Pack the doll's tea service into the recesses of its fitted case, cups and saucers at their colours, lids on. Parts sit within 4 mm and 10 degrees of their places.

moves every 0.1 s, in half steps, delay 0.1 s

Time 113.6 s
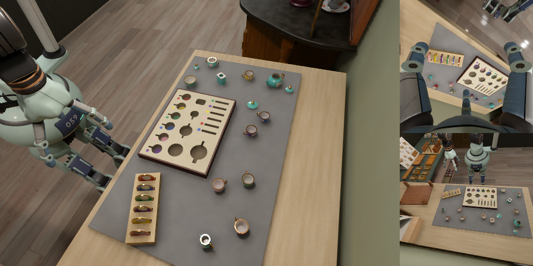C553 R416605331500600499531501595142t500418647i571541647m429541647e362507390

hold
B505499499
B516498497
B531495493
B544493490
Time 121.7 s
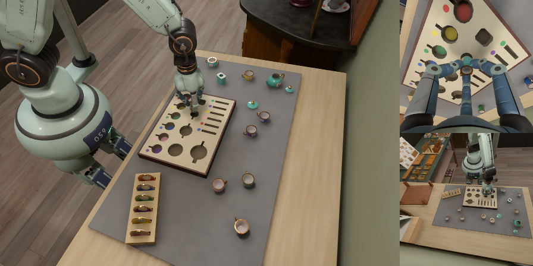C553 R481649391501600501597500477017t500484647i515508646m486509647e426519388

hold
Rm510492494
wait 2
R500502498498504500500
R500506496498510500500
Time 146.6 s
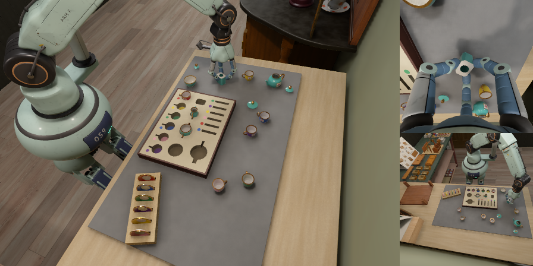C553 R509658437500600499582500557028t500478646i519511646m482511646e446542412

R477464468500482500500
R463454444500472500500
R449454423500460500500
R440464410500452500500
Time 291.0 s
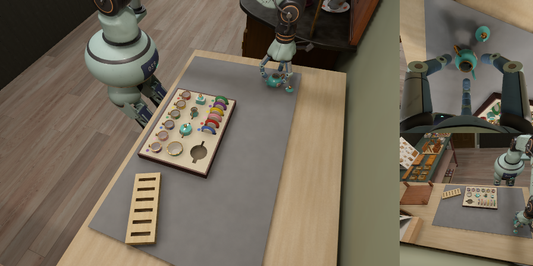C553 R560655428500600500444500417063t500460647i534520647m466520646e487554456

R500524500t500505500i496498500m504497500
R500516500
R500508500t500505500i496498500
Rt500505500i496498500m504498500
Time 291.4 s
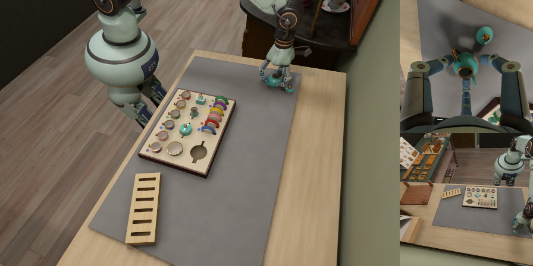C553 R560659428500600500444500417056t500465647i531518647m469518646e488557456

Rt500505500i496498500m504498500
Rt500505500i496498500m504498500
Rt500499500i496498500m504498500
Rt500504499i495497499m504497499
Rt500509497i490494496m509494496
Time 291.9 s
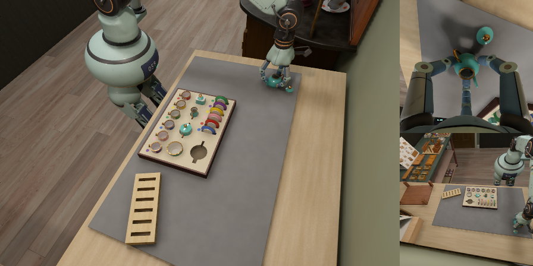C553 R560659428500600500444500417048t500469647i528516647m472516647e488557456

Rt500513496i486492495m514492495
R496490496i487492495
R487476487500498500500
R471456469500492500500i487492495m513493495
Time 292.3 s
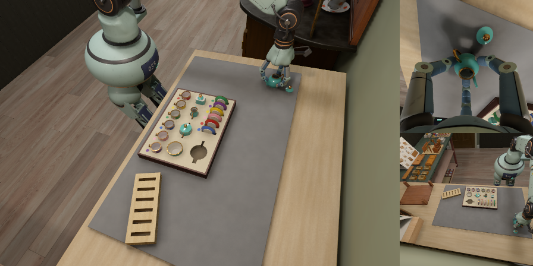C553 R560659428500600500444500417045t500470647i527516646m473515646e488556456

R450444449500486500500
R432440430500480500500
R421442417502478502500
R416452410502476502500
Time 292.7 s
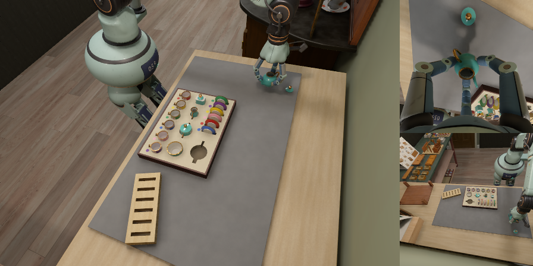C553 R550648417501600500452500412045t500470647i527516646m473515646e480546452

R414468410500476500500
R412484410500476500500
R414494410500476502500
R416498410500474502500
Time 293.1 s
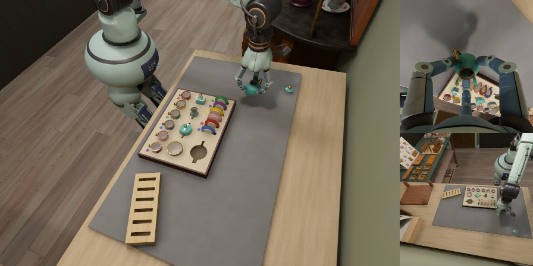C553 R531640398500600501469501405045t500470647i527516646m473515646e470538444

R414500410500474500500
R414500410500476500500
R414500410500476500500
R416500410498476500500
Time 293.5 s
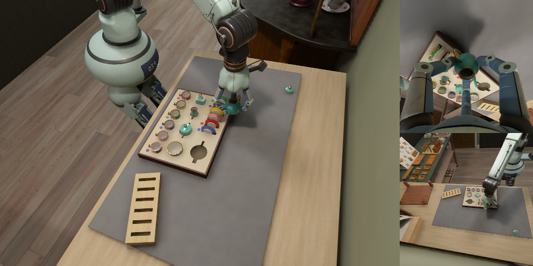C553 R512640378500600501487501401045t500470647i527516646m473515646e461537435

R414504410498476500500
R419514414500476500500
R425524421500478500500
R445534443500484502500
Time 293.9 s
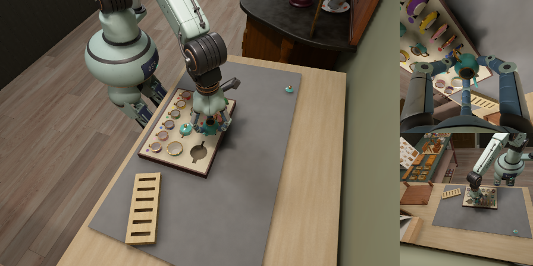C553 R494641358500600501506501400045t500470647i527516646m473515646e454541425

R461538462498490502500
R480534480498494500500
R495524493
R500512500
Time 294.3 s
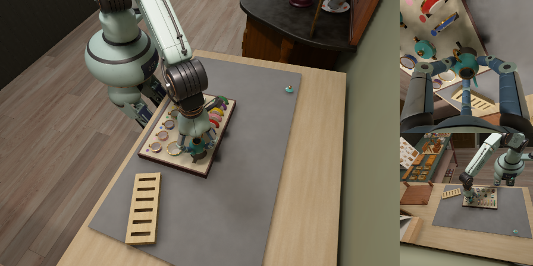C553 R485648349500600501514501401045t500470647i527516646m473515646e451547418

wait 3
R500500500
hold
hold
R500502500
R502506500500498502500
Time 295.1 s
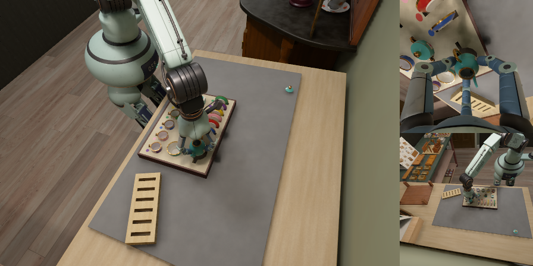C553 R484651349500600500515500401045t500470647i527516646m473515646e451548418

R502510502
R502510502
R502510500
R500510500
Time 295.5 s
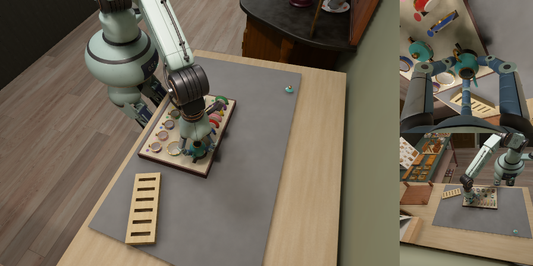C553 R485652349499600500516500401045t500470647i527516646m473515646e451549418

R500510500
R500510500
R500510500
R500510500
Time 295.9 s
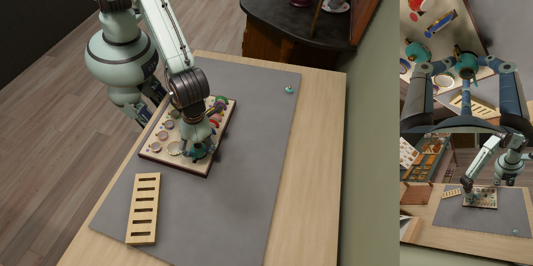C553 R485654349499600500516500401045t500470647i527516646m473515646e452550417

R500510500
R500510500
R500506500
hold
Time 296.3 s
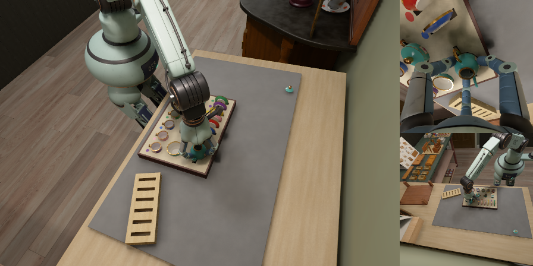C553 R485657349499600500516501401045t500470647i527516646m473515646e452551416

R500500500
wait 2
R500500500t500505498i493496498m507496498
Rt500499500i499500500m501500500
Rt500498500i502501500m498501500
Rt500496500i503502500m497502500
Rt500496500i504502500m496502500
Rt500496500i502501500m497502500
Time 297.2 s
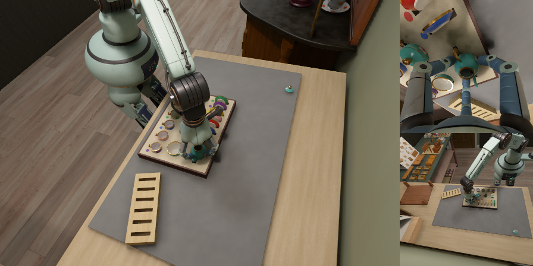C553 R485657349499600500516500401050t500467647i529517647m471517646e452551416

Ri501501500m499501500
hold
R500494500
R500484500
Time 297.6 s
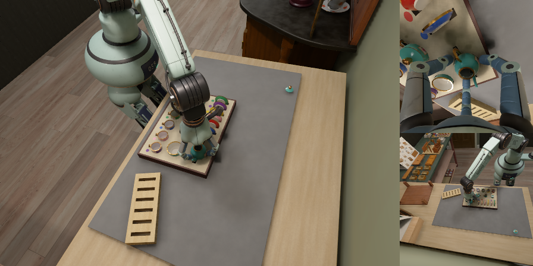C553 R485657349499600500516500401057t500464647i531518647m469518647e452551416

R500472502
R502460502
R511456509500498500500t500512500i489494500m510494500
R526462520
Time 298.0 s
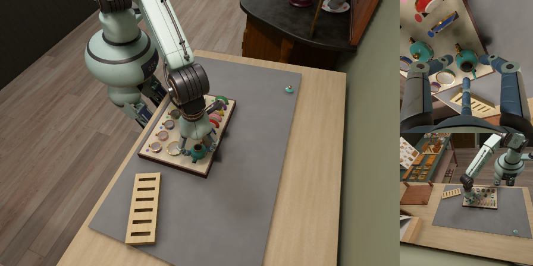C553 R485650350499600500516500401056t500464647i531518647m469518647e451548418

R547476538t500513500i489494500m510494500
R569488554t500503499i497498499m503498499
R584498566t500506498i492495497m508496497
R590500572500498500500t500501499i498499499m501499499
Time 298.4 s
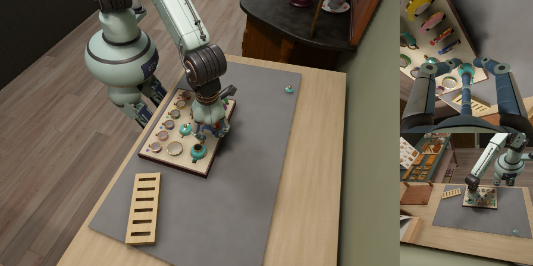C553 R497646359499600500517500401031t500477646i520512646m479512646e455544423

R592500572t500505499i494496498m505497498
R594500573t500507497i491495496m508495496
R596500575500498498500t500509497i489494495m511494496
R594500575t500497502i503502502m497502502
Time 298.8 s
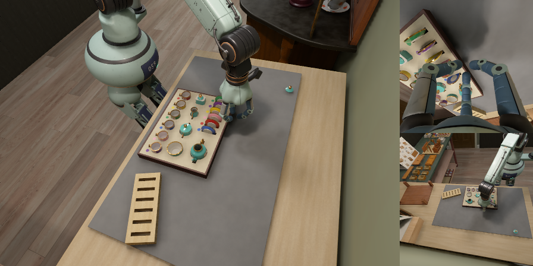C553 R517646375499600500518500402013t500484644i511507643m487507643e464544431

R594500575t500499502i501500502m499501502
R594502575500498500500t500495503i508504504m494503504
R592502574
R592500572
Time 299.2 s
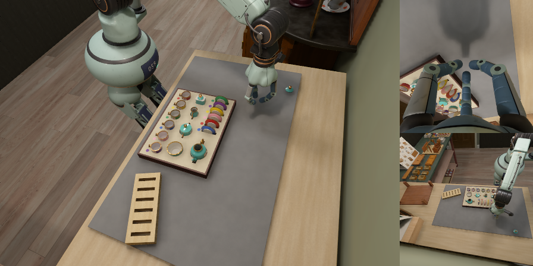C553 R538646392499600499519500402018t500482646i514508645m485509645e474548439

R592500572502498498500m499501501
R594502575
R590510572500498498500
R586522568
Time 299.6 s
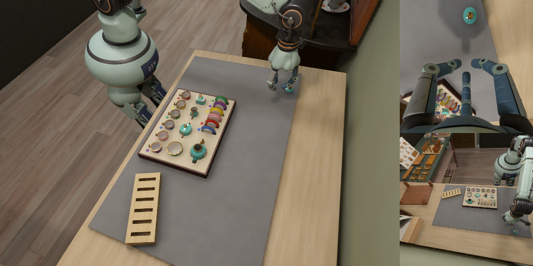C553 R556646406500600500520500402023t500481647i517509646m483510647e484557446

R571532555
R551540539
R532538525
R515530511
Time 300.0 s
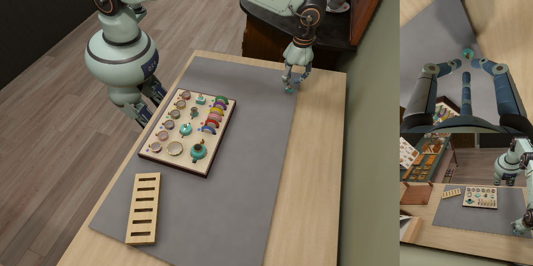C553 R572653419500600500520500402023t500481647i517510646m483510647e493574451

R504518502
R500508498500498500500
hold
hold
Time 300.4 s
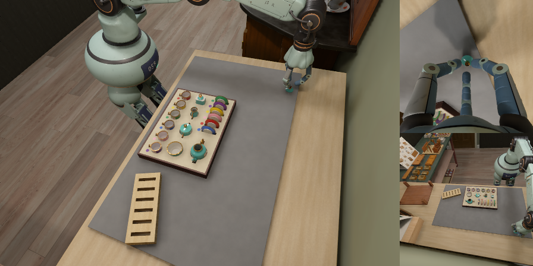C553 R573657419500600500521500402023t500481647i517510646m483510647e494579452

hold
hold
R498508496500502500500
R499516494
R501520494
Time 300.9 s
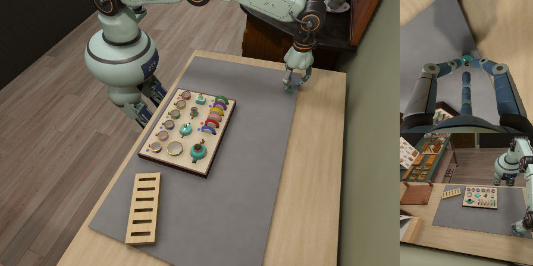C553 R573657419500600500521500402023t500481647i517510646m483510647e494579452

R502520496t500505500i497498501m505497500
R500514500
R500508500t500505500i496498500m505497500
R500504500t500505500i495497500m505497500
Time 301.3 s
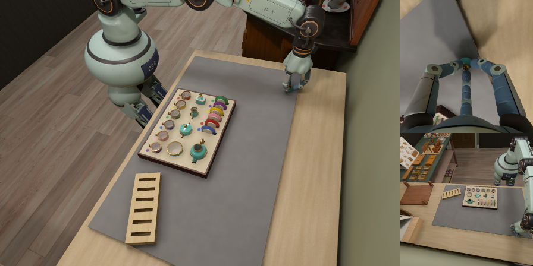C553 R573661418500600500520500402015t500485647i515508647m487508647e494583451

Rt500505500i495497500m505497500
Rt500505500i495497500m505497500
Rt500502499i497499498m503498498
Rt500505497i493496496m507496495
Rt500508495i490494493m511493493
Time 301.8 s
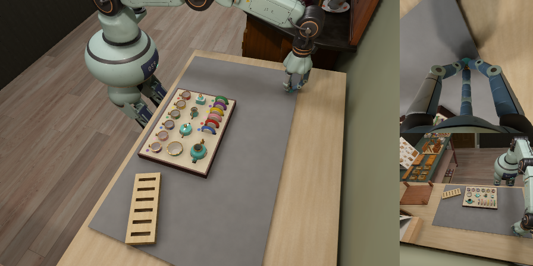C553 R573661418500600500520500402008t500488648i511506648m490506648e494583451

R500498500t500509495i488493493m512493493
R494488495m512493493
R485476489
R464458473t500507497i490495495m510494494
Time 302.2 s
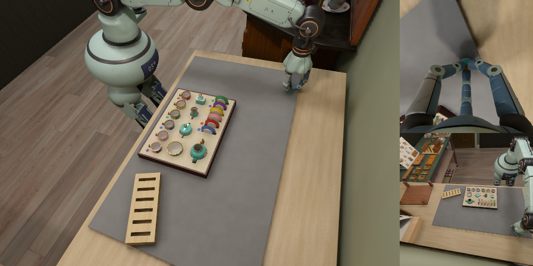C553 R573661418500600500520500402007t500489646i510506647m490506647e494582451

R444446457t500506497i492496496m509495495
R421438437m509494495
R406440425
R399452421
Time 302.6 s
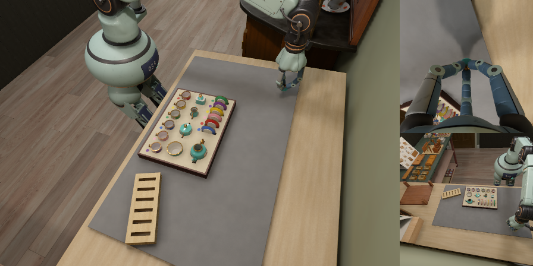C553 R561650409500600500520500402007t500489647i511506647m490506647e487563447

R396468422t500508496i490495494m510494494
R398484423i489494494m511493493
R399494421500500500500t500509496m512493493
R401500421
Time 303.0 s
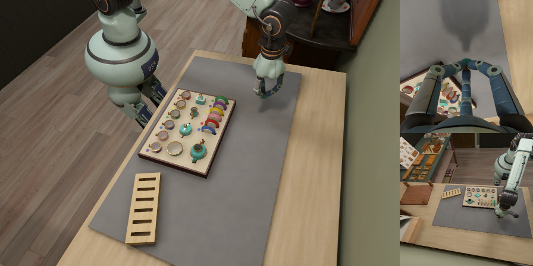C553 R539643392500600500521500402007t500489646i510506647m490506647e475548440

R399502421
R399500421
R398500423
R399500421
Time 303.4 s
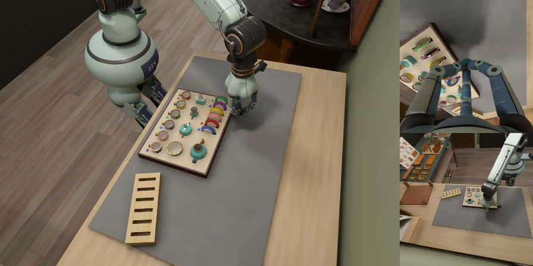C553 R517643374501600500521500402007t500489647i510506647m491506647e464543433

R399502421
R406502425
R414504432
R434510448
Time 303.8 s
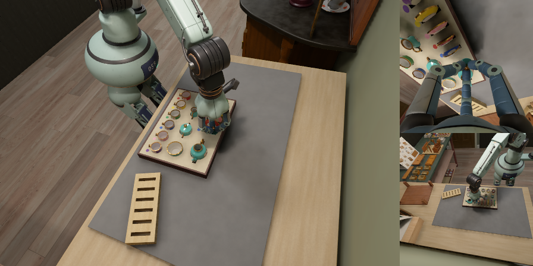C553 R495643357501600500521500402007t500489647i510506647m491506647e455543424

R457516466
R479516484
R492514495
R498508500
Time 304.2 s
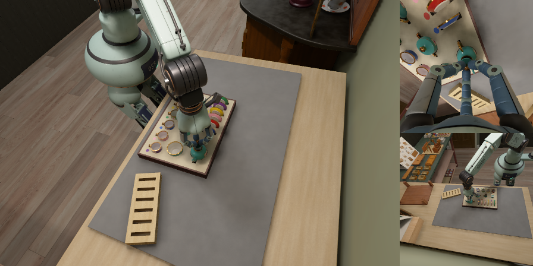C553 R485646349500600500521500402007t500489647i510506647m491506647e450545419

hold
hold
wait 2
R500500498
R500502498
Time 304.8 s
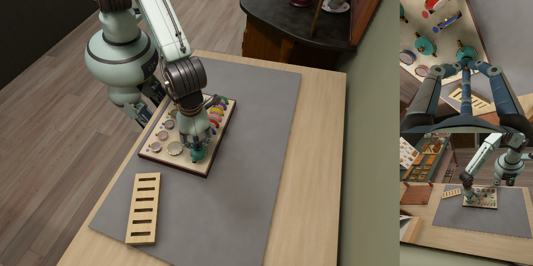C553 R484647349500600500521500402007t500489647i510506647m491506647e450546419

R500506498
R500508500
R500510500
R500512500
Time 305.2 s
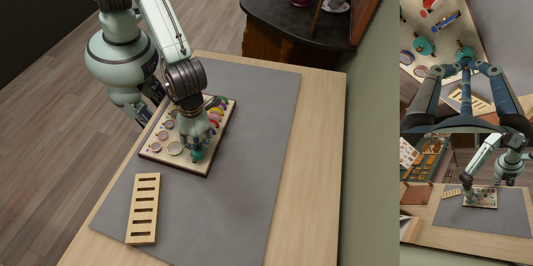C553 R484648349500600500521500402007t500489647i510506647m491506647e450546419

R500508500
R500504500
hold
hold
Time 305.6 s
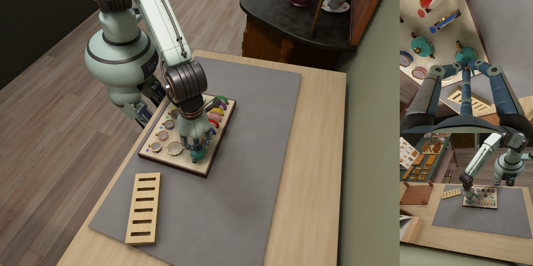C553 R484650349500600500521500402007t500489647i510506647m491506647e451547418

Rt500505498i494497497m506496497
Rt500501500i499500500m501500500
Rt500498500i502501500m498501500
Rt500496500i504502500m496502500
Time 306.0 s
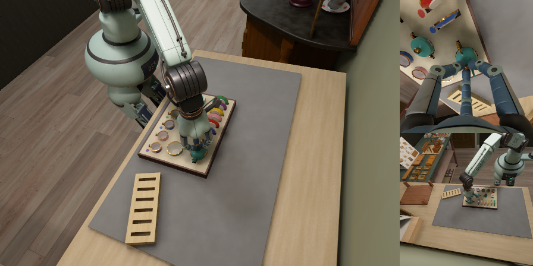C553 R484650349500600500521500402008t500489647i511506647m490506647e451547418

Rt500494499i505503499m495503499
Ri503502500
Rt500498500i501501500m498501500
hold
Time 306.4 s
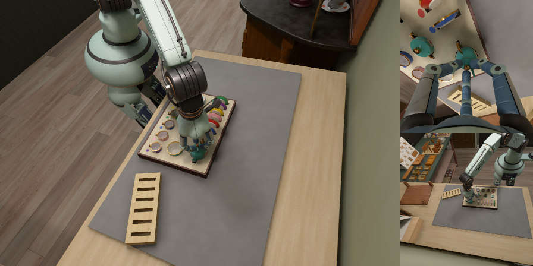C553 R484650349500600500521500402017t500484647i515508646m486508646e451547418

R500494500
R500482500
R498466504
R495448510
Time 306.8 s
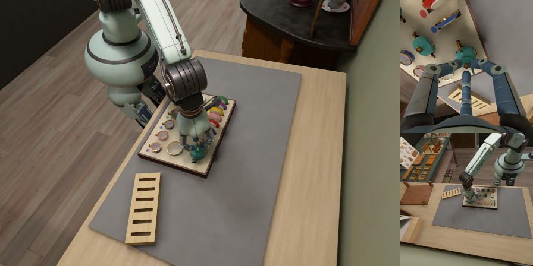C553 R484648349500600500521500402019t500483647i515509647m485509647e450546419

R490434519t500488500i510506500m490506500
R483428529t500476500i520512500m480512500
R479430538502500500500t500477500i520512500m480512500
R476436544
